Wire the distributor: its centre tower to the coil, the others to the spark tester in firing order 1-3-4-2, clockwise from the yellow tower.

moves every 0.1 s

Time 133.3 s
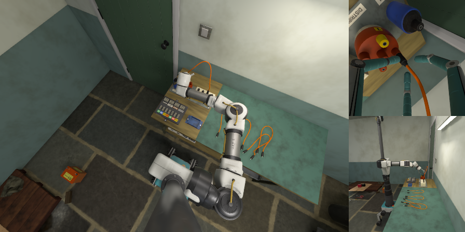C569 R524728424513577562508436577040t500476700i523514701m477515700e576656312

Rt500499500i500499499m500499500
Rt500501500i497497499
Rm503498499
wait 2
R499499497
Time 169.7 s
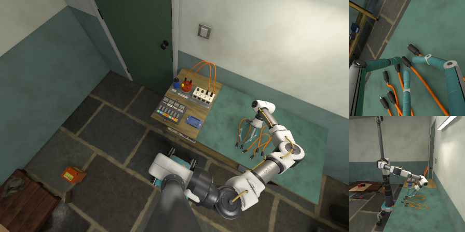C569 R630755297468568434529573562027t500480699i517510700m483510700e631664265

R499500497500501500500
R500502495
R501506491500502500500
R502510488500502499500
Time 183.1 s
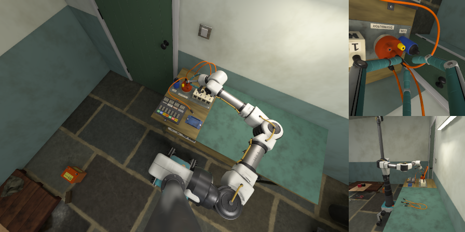C569 R529714403453575547453434558026t500481700i517510699m483510699e611659291

hold
hold
hold
hold
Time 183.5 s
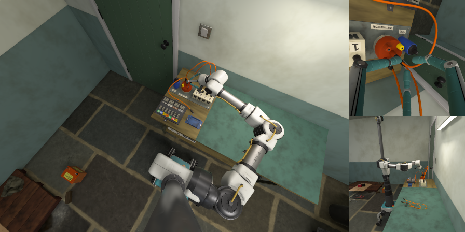C569 R529713403453575547453434558026t500481700i517510699m483510699e612658291

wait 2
R499502494498500498500
R500505488495499496500
R502511477490498493500
R504516468486496490500
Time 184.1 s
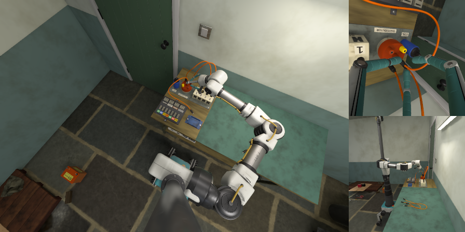C569 R529714400455577545451437560026t500481700i517510699m483510699e612657291

R505521461482495488500e495483505
R506523456480495486500
R506524454479495485500
R506525453478495485500
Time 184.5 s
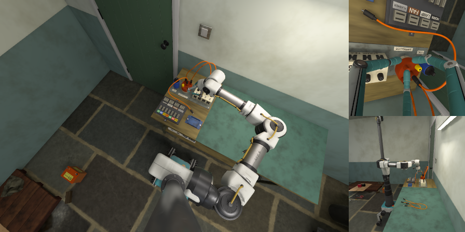C569 R532722388464589527441455567026t500481700i517510699m483510699e610652293

R506526453478495485500
R506526455478495485500
R504527460478494485500
R502528468478494485500
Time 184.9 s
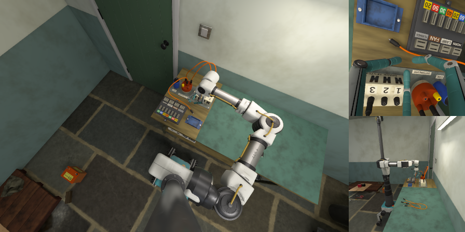C569 R535731371478597503432482571026t500481700i517510699m483510699e605650297

R497532482478495485500
R493535494478495486500e441513535
R490536504479495486500
R489534508481495487500
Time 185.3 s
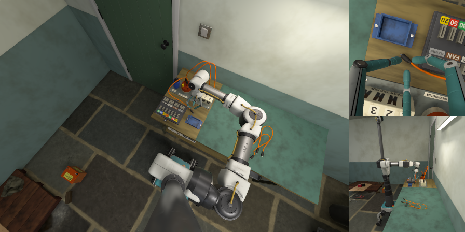C569 R536743364495597476427513567026t500481700i517510699m483510699e589653307

R490527508485496489500
R492519506489497491500
R495510503
R498505501
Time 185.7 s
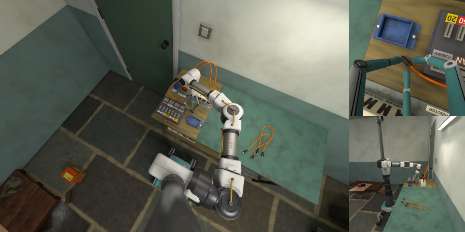C569 R534750365506592461427531561026t500481700i517510699m483510699e571660313

hold
hold
hold
hold
R500501499
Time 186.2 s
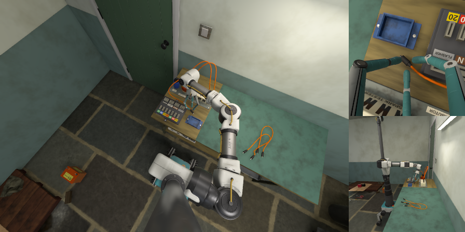C569 R535751365507592461427531561026t500481700i517510699m483510699e570660313

R502505499499501499500
R503510498498501499500
R504515498497501498500
R502517499
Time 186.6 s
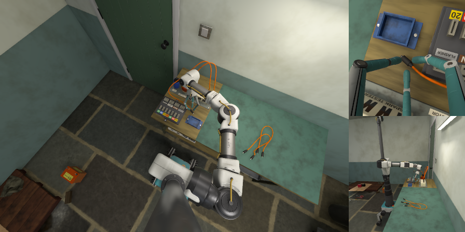C569 R536753365508591460428533561026t500481700i517510699m483510699e568662313

R501517499
R498515499499501499500
R496514499
R495510499
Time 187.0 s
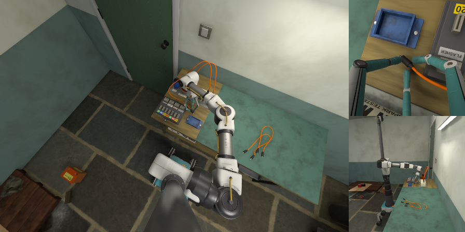C569 R536759365508590458429535561026t500481700i517510699m483510699e564666314

R496507500
hold
hold
hold
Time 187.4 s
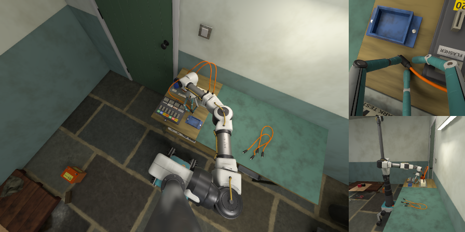C569 R535760365509590458429535561026t500481700i517510699m483510699e563668314

hold
Ri483490494m517490494
hold
Ri483491493m517490493
Ri482493492m518493492
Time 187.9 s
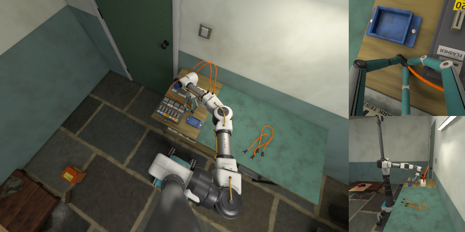C569 R535761365509590458429535561013t500480700i509502697m491502696e563668314

Ri482495493m518495493
hold
Ri483497494m517497494
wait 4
R500499499
hold
hold
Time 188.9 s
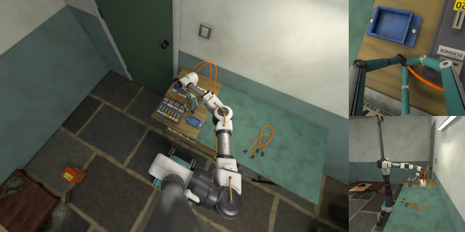C569 R535761365509590458429535561013t500480700i509501696m492501696e563668314

R500496498503501500500
R500491498505503501500e520487498
R501483497510507501500
R501477497513510502500
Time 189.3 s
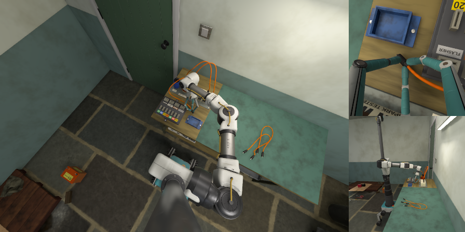C569 R535758365507593463431531566013t500480700i509501696m492501696e569665313

R500470498516513503500
R497466500518514504500
R493462503519515504500
R489461507520515504500e538472484
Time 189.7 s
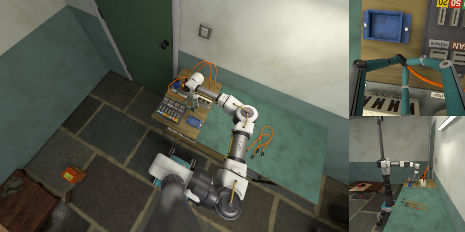C569 R534748367499598482442514580013t500479700i509501696m492501696e586655308

R486460511520516504500e530471485
R485460513519516504500
R484459515519515504500
R483461515519515504500
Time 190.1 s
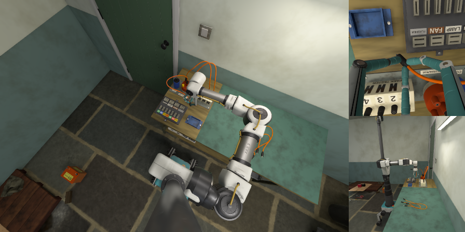C569 R529736373494600504456493590013t500479700i509501696m492501696e594646304

R482464518520515504500
R480468520520515504500
R477474524520515504500
R475480527520515504500
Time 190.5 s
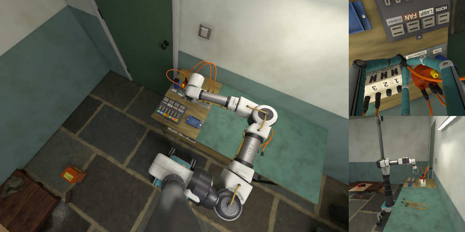C569 R523726381493596527472472592013t500479700i509501696m492501696e597642302

R473485530520515504500e489501507
R472488532520515504500
R471489532520515504500
R471490533520515504500
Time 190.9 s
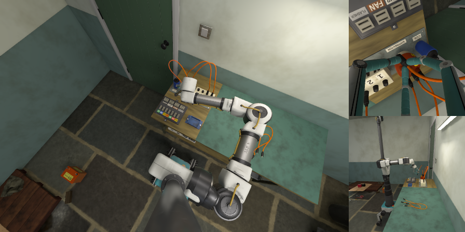C569 R515722393495588548489452587013t500479700i509501696m492501696e592643305

R472490534520515504500
R473491535518514503500e470516515
R477492540515511502500e467514515
R480494545512508502500e466512514
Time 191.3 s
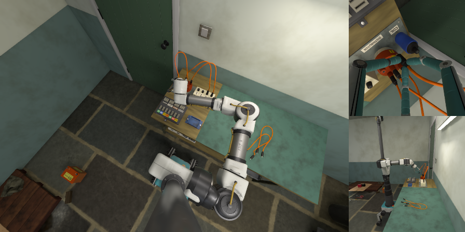C569 R508719406501577563503437577013t500479700i509501696m492501696e584647309

R486497549
R490500551
R494504545502501500500
R495507537
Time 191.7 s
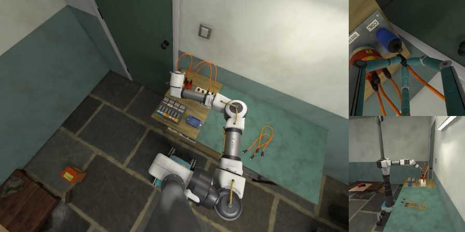C569 R505719421502574567506433574013t500479700i509501696m492501696e573651313

R497509525
R499508515
R499505507
hold
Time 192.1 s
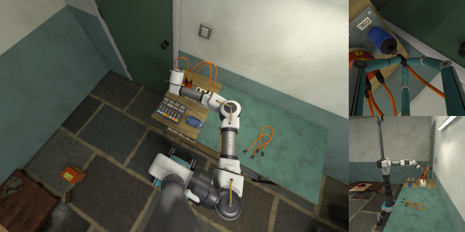C569 R505721427502574567506433574013t500479700i509501696m492501696e568654314

hold
hold
R499500499
R499503499
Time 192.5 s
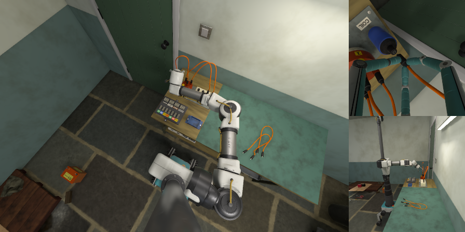C569 R505722427502574567506433574013t500479700i509501696m492501696e568654314

R499506499499500499500
R499508499
R499508499e497502500
R499506499
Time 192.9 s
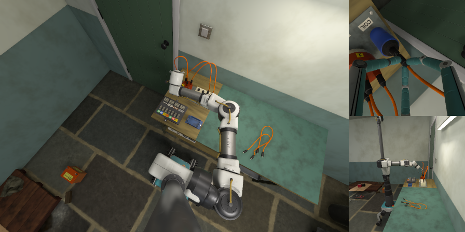C569 R505724427503575567505433574013t500479700i509501696m492501696e567655314

hold
hold
hold
R499505498
R499509497
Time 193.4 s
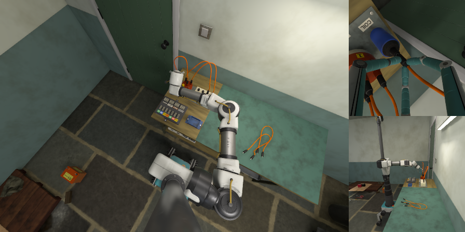C569 R505725427503574567505433574012t500480700i509501696m492501696e567655314

R499513496
R499516496
R500518496
R500520496i483493493m517493493
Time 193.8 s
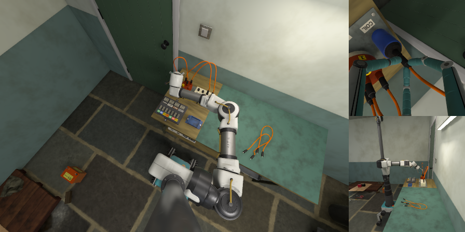C569 R505726427503574567505433574013t500480700i509504696m492504696e567657315

R500519497i482490493m517490493
Ri483491494m517491494
hold
hold
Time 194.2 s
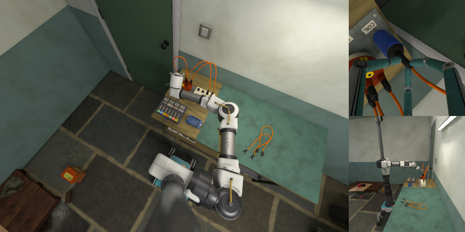C569 R505728427503573568505432573017t500480700i510509697m492509697e567658315

hold
hold
R499509501
R499506503
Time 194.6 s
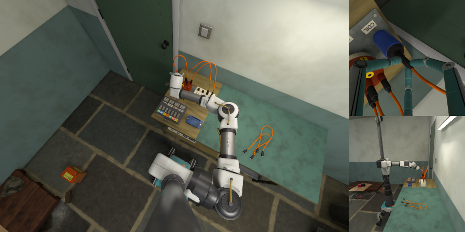C569 R505728427503573568505432573017t500480700i510509697m492509697e567658316

R499498504
R499492505e496491501
R499492504
R499494502
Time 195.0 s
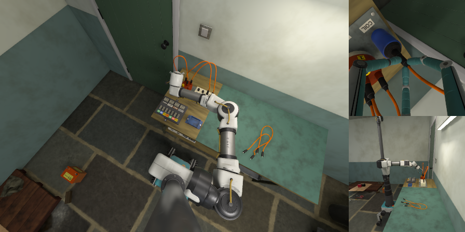C569 R505727427503574567505433574012t500480700i509501696m492501696e566657315

hold
hold
hold
hold
Ri508510503m491510503
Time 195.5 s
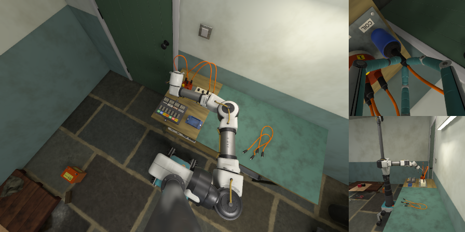C569 R505727427503575566505434575013t500479700i509500696m492500696e566656314

Ri510512504m489512504
Rt500502499i511514504m488514504
Ri505504501m495504501
R499499498i499499499m501499499
